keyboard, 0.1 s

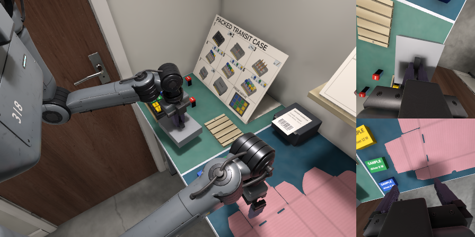R 95 605 235, 0 100 0, 37 0 -93, 94. L -81 634 539, 0 100 0, -81 0 -58, 13. Base. Camera 739, -10 75 65, 99 13 0

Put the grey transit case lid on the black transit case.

L> a9 r1 w18 e1 x5
